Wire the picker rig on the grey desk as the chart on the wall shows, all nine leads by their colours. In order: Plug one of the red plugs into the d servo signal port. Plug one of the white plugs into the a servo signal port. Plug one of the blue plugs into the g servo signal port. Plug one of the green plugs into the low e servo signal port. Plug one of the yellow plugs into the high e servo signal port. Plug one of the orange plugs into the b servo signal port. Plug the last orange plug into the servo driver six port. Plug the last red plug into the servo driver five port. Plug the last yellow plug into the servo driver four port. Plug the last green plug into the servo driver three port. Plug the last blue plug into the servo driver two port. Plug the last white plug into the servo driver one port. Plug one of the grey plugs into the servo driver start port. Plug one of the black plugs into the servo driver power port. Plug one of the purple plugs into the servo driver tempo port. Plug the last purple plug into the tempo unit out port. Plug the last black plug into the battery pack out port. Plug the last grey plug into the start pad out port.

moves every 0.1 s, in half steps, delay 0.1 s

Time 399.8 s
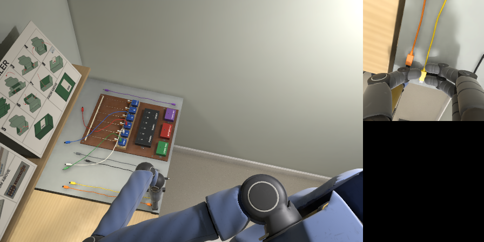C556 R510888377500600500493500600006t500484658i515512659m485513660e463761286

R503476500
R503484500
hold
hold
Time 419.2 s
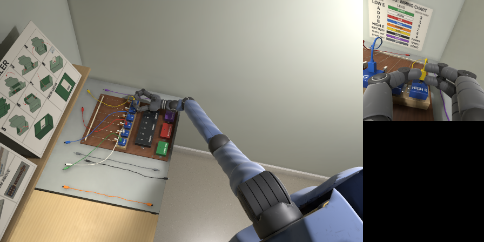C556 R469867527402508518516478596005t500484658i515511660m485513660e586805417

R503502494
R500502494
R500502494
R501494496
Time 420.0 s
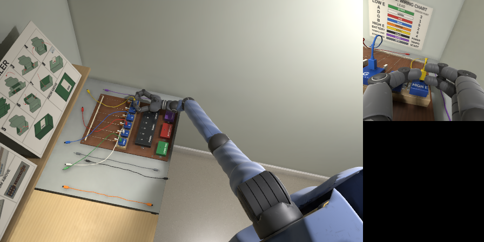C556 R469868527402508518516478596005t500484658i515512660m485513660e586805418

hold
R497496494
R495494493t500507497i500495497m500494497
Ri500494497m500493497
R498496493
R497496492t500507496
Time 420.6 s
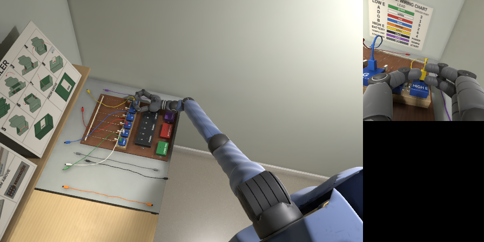C556 R469868527402508518516478596005t500485658i515512660m485513661e586805417

R497498494
hold
R498496496
R497496494
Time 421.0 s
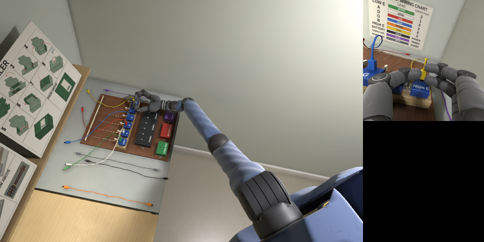C556 R468868527402508518516478596005t500485658i515511660m485513661e585805418

R494496495
hold
R494496495
hold
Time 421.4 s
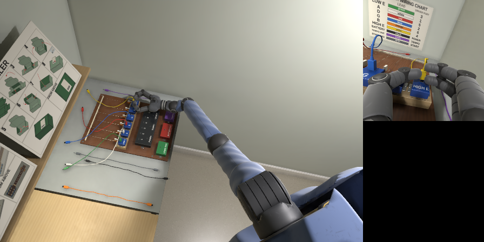C556 R468868527402508518516478596005t500485658i515511661m485513661e585805418

hold
R495498493
R495498490
hold
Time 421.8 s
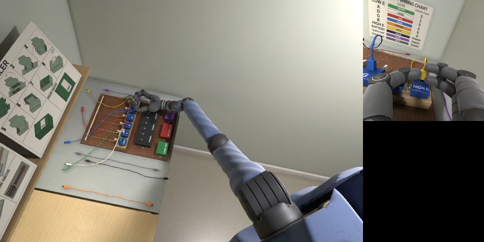C556 R468868527402509519516478596005t500485658i515511661m485513661e585805417

R497496492
R500498492
R498498493
R497498494
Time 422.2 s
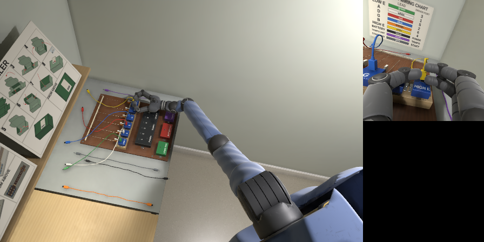C556 R468869526402508519516477596004t500485658i515511661m485513661e585806417

R498500496
hold
hold
R498500496497500500500t500508496i500493496m500491496
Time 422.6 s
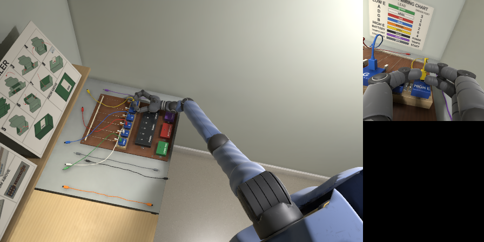C556 R468869526402508518516478596004t500485658i515511661m485513661e585805418

R499500499496500502500t500512494i500490494m500488494
R499502499496502502500t500513493i500489493m500487493
R499502499494502500500
R497504497494498500500
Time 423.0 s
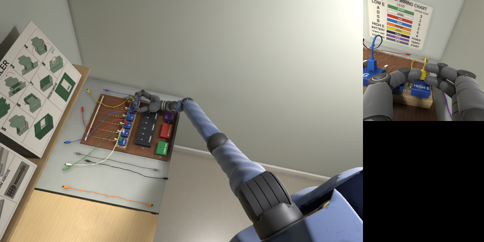C556 R468869527402508519517480597004t500485658i515511661m485513661e584805418

R499504499496496502500
R500504497496500502500
R498506496497506500500
R498506496500504500500
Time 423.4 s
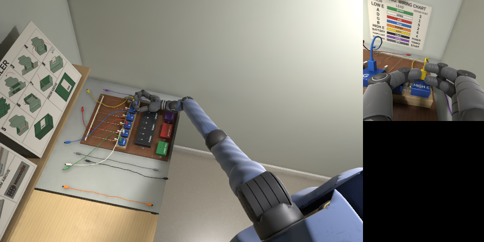C556 R468869527402508518517484597004t500485658i515511661m485513661e583804419

R501506496500498500500e466466531
R500506497
hold
hold
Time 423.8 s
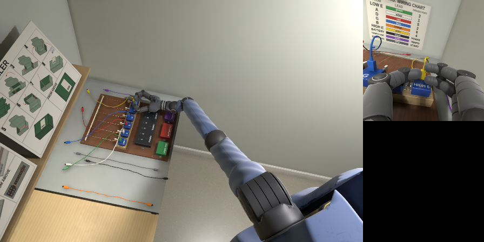C556 R468870527402508518517484597004t500485658i515511661m485513660e580801421

hold
hold
R500498494t500507496i500494496m500494497
R498494496t500500501i500499500m500499500
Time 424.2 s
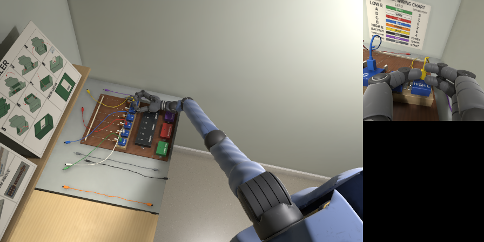C556 R468870527402509518517484597004t500485659i515511661m485513661e581802421

Rt500498500i500502500m500501500
R498494493t500497500i500503500m500503500
R500494492t500496500i500504500m500505500
R502494491t500496500i500506500m500506500
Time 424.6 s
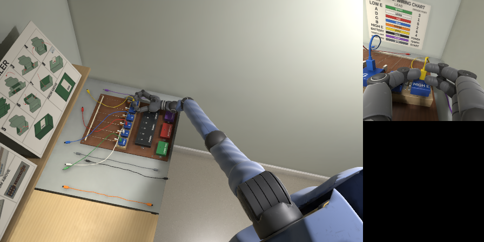C556 R468870527402509518517484597008t500482659i515513661m485514660e581802420

Rt500498500m500506500
Ri500503499
Rt500501500
hold
Rm500499500
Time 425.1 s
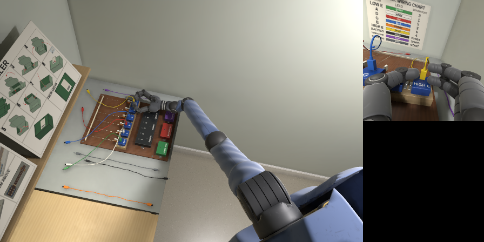C556 R468870527402508518517484597016t500481659i515518660m485520660e582803420

hold
R498494493m500498500
R498494490
hold
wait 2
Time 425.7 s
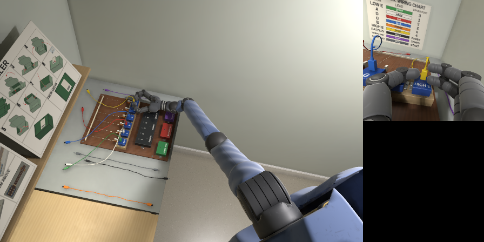C556 R468870527402508518517484597015t500481659i515518660m485518660e582804419

R504490493
R514486491
R526482489
R533476487503500500500t500498500i500502500m500502500
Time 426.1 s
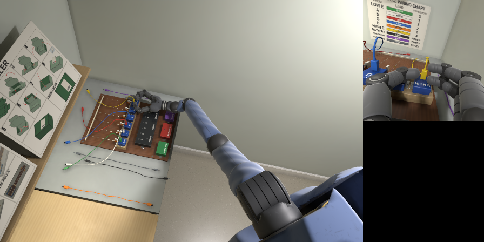C556 R470869526402509518517484597015t500481659i515518660m485518660e584805417

R532460483517502496500
R529440480531504493500e544546443
R526434472536506490500
R524438462535510489500
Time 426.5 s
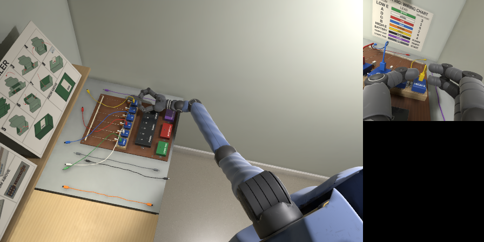C556 R478858523403511522518466592019t500479659i515520660m485520660e598818402

R524442457532512489500
R522444447529516486500
R520448434528520485500
R519452420526522483500
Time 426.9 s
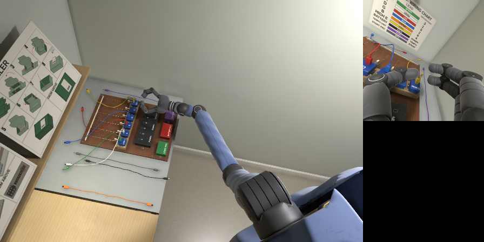C556 R483847512408516536522444580019t500479659i515520660m485520660e609830380

R519456406522526479500
R517460393516532474500e508552352
R515468381509534473500e493546349
R513474376500534473500e481536355
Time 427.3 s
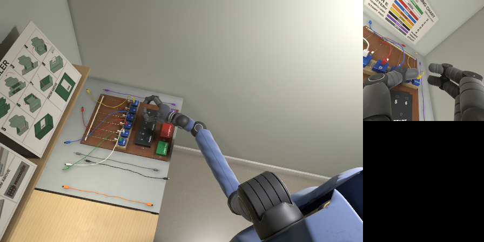C556 R488839491422527557526431568019t500479659i515520660m485520660e613840350

R511480376490532472500e471526370
R509486375483530471500
R509492378478526471500
R508496382473522473500
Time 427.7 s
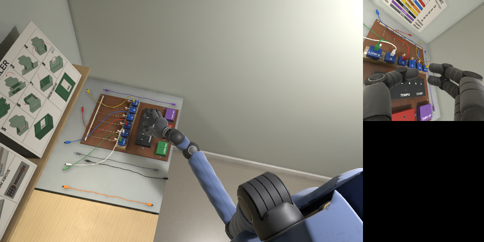C556 R491836465443547567526433569019t500479659i515520660m485520660e607844325

R506498396472518477500
R507502416474514481500
R507504430477510484500
R506504435477508487500e553492584
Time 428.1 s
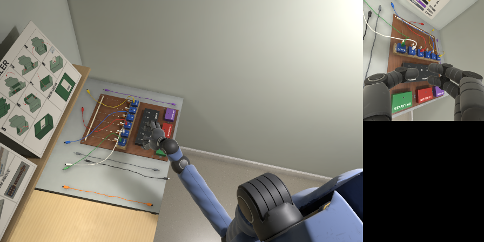C556 R493837446457566562525443578019t500479659i515520660m485520660e605845319

R508506426471508484500e580480634
R514508415465508484500e580468658
R515514405460506482500
R511518393454504482500
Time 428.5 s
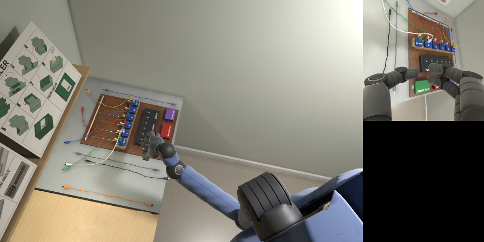C556 R495839431465579550525457587019t500479659i515520660m485520660e620840341

R510520386454504482500
R509526381455500483500
R510530398467496486500
R508526423478494491500
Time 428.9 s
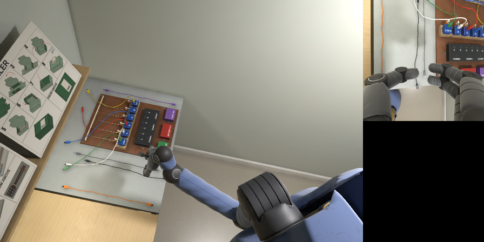C556 R498845406475594523522482596019t500479659i515520660m485520660e618841343

R510524442488494495500e507500490
R509522446491494495500e519494504
R510530436493490493500e527490514
R512544416490486491500e532490513
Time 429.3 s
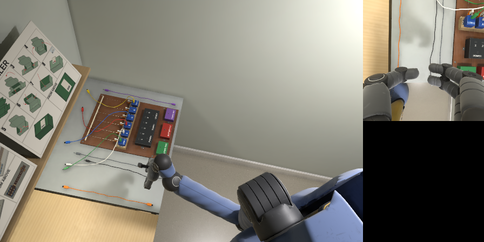C556 R500851391479597514516489598019t500479659i515520660m485520660e622840340

R513560406487484488500e529492510
R513574409487484485500e516496501
R511582426489486482500e502502486
R506584449491492481500e490504493
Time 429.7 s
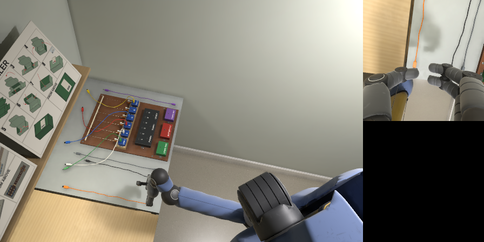C556 R503864374487599506506495600019t500479659i515520660m485520660e628838342

R502576469492496485500e480506498
R501562484492498488500
R501544493495498490500
R503526497
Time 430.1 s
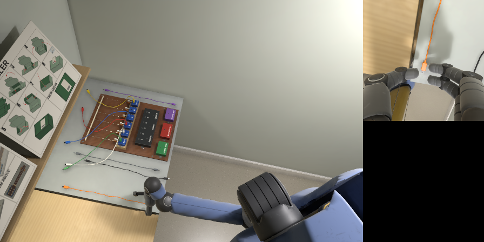C556 R503881368499600500502500600019t500479659i515520660m485520660e625839342

R501512499500500497500
hold
hold
hold
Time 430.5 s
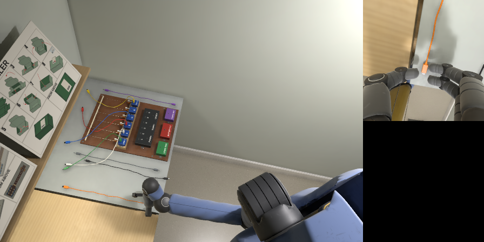C556 R503883368500600500502500600019t500479659i515520660m485520660e624839342

hold
hold
R503498503
R504500504
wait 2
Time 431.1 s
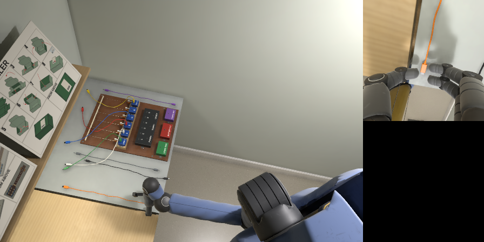C556 R503883369500600500502500600019t500479659i515520660m485520660e624839341

hold
R499498499
R496500499
R493502499
R492504500500502500500
R492504500
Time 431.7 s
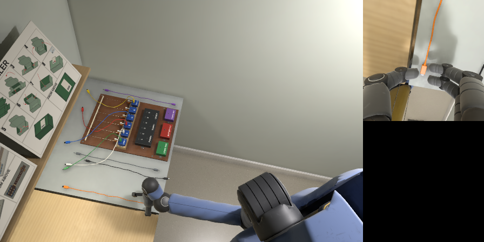C556 R502883369500600500502500600019t500479659i515520660m485520660e623840341

R492502500
R493502499
R493504499500502503500
R494504500
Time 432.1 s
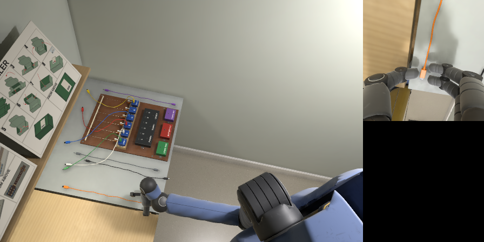C556 R500885369500600500503500600019t500479659i515520660m485520660e621840340

R500504500
R506504500
R507506498
R507506498
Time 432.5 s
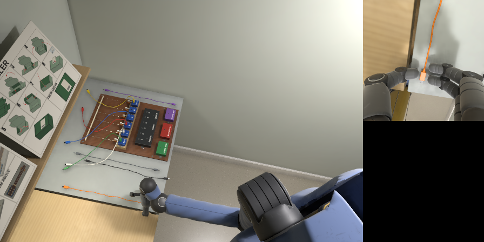C556 R500886369499600500504500600019t500479659i515520660m485520660e621841338

R506504500
R506504500
R507506498e499498510
R507506498e499498513
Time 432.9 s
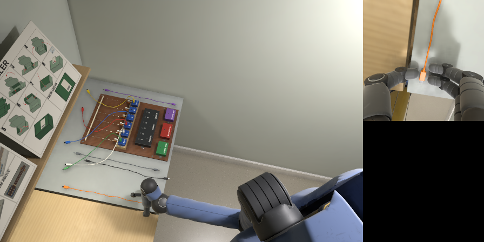C556 R501888369499600500504500600019t500479659i515520660m485520660e622840338

R506504500e499500501
R501498499e496502496
hold
hold
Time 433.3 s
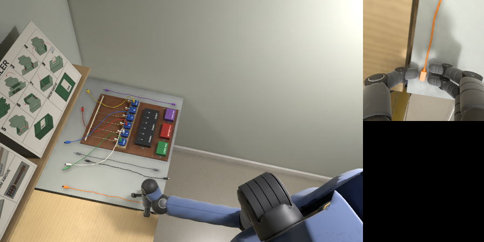C556 R501888369499600500504500600019t500479658i515520660m485520660e622840339

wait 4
R501500499t500505500i500496500m500496500
R503502497t500506500i500495500
Rm500495500
Rt500503500i500496500m500496500
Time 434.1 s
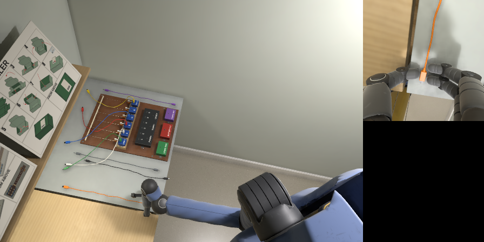C556 R501889369499600500504500600011t500483658i515516660m485517659e622840339

Rt500503501i500496501m500496501
Rt500498500i500496500m500501500
Rt500499500i500499500m500499500
Rt500502499i500498499m500498499
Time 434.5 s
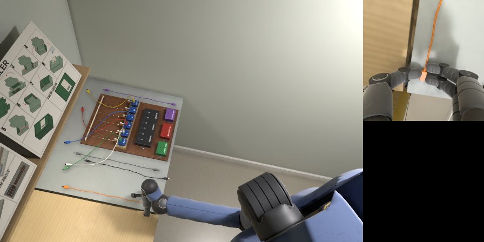C556 R501888369499600500504500600007t500484659i515514660m485515660e622840339

R501502499t500505498i500497499m500496499
hold
Ri500497499m500496499
hold
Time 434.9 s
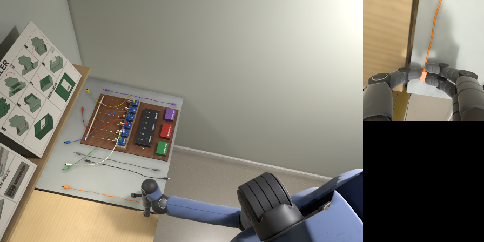C556 R501889369499600500504500600006t500485658i515513660m485514659e622840339

hold
Rt500504498
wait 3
R501498499
R501494499
R501486499
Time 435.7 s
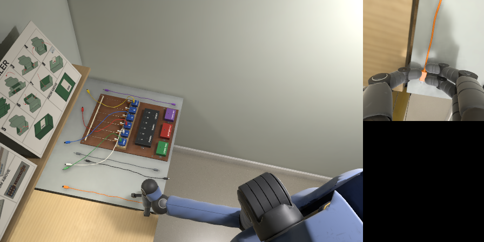C556 R501888369499600500504500600006t500485658i515513660m485514660e622840339

R501480499
R501476499t500503499m500497499
R501476499
R501484499
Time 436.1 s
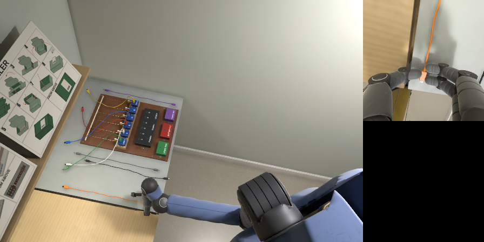C556 R501884369499600500504500600006t500485658i515513660m485514660e623840342

hold
hold
hold
hold
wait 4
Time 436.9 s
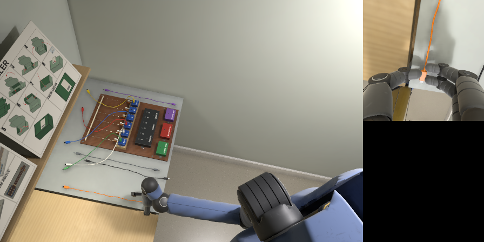C556 R501884369499600500504500600006t500485659i515513660m485514660e623839343

hold
hold
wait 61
R497480500510502504500
R494464500522506509500
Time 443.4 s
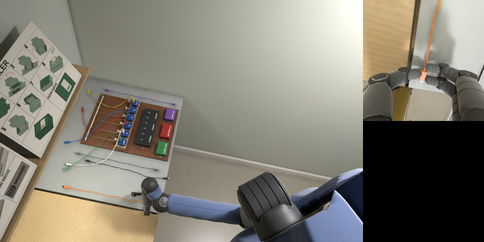C556 R501883369498600503505498600006t500485659i515513660m485514660e624839346

R490450502527508514500e535462609
R485442502529510519500t500504498i500497499m500496498e527454615
R480438501526510522500t500505497e517450617
R475438501519510523500e505454597
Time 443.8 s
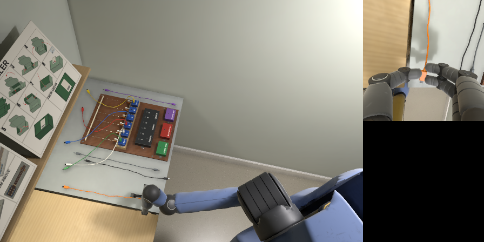C556 R497872370488596524513477597006t500485658i515513660m485514660e629827375

R469438501515510525500i500496498e496460581
R465438500514510526500e486454585
R458432502512510528500e478454583
R448422506508510532500e470456573
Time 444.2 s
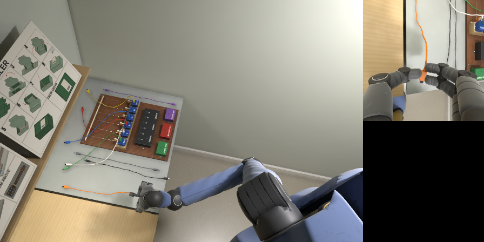C556 R489858371473589537526470592006t500485658i515512660m485514660e624814400

R439416507506508535500e463454569
R434420507503508535500e453450571
R431422507500506533500t500503499i500498499m500497499e450452563
R424422509497504533500e454460547
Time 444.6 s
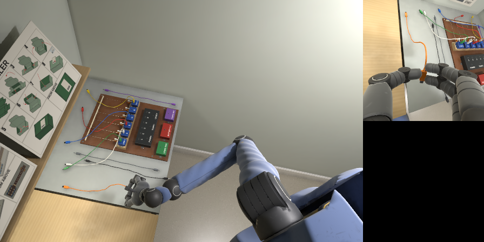C556 R475842373455579541538475589006t500485658i515512660m485514660e611800420

R416420512496502534500e458468537
R410424512496500531500t500504498m500496498
R407428512495498528500i500497499
R406430514494496527500t500505497
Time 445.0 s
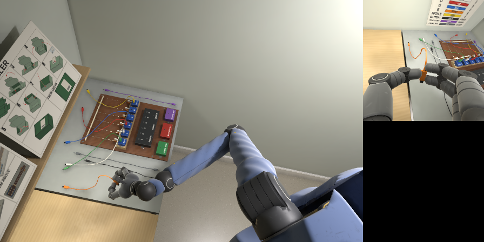C556 R455825376439569539543487589006t500485659i515512660m485514660e601797424

R406432514495492526500i500496498m500495498e508620377
R406436514498490526500e491608377
R403434517501488528500e467572409
R402438518503486530500e461542448
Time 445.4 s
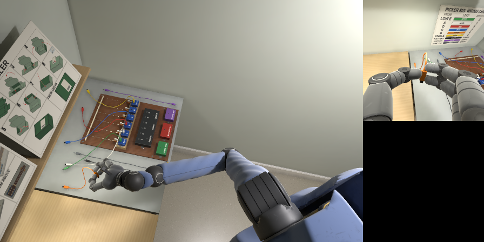C556 R434811380425558533539497592005t500485659i515512660m485514660e598820399

R403434519508484532500e462500503
R413434518511484535500e472478531
R427436514514486538500e481478529
R445446509516488536500e492490514
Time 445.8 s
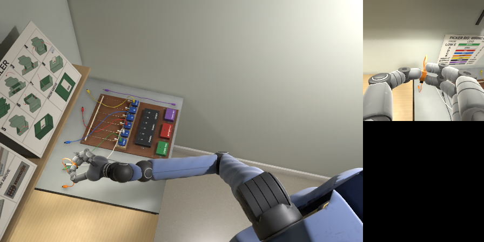C556 R414797384411537528529498596005t500485659i515512660m485514660e589818402

R461454504515490533500e497498503
R473468502512492528500e501502499
R482476502511496521500e503502497
R489486506506496514500e501500501
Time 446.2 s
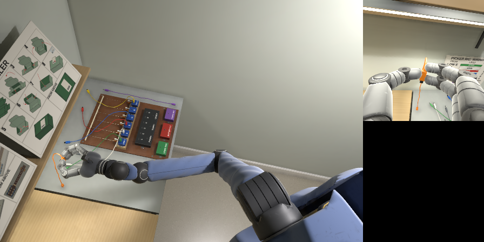C556 R407790384405517525524495597005t500485659i515512660m485514660e588818402

R493490510i500497498m500496498e503494508
R492494517499496504500t500504498i500497499e502486518
R488492525499496504500m500497499e501478525
R483494533500494506500
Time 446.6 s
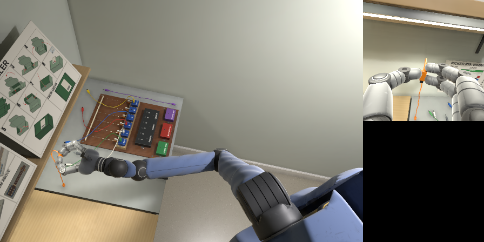C556 R404788388403513522522496597005t500485659i515512660m485514660e589816405

R479492543500492506500
R480494555499492504500
R480492563499492504500e499466543
R479492573499490507500e500462544
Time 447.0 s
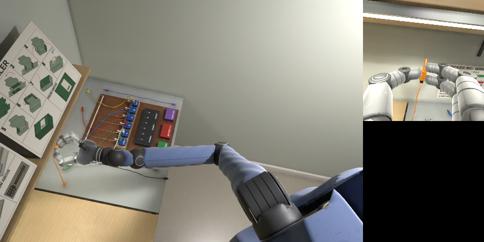C556 R399787399402510517517497599006t500485659i515512660m485514660e588810412

R479492582499490507500e500462541
R480492593499490507500e497462538
R480492601499490507500e494462538
R486494610499492504500e494462536
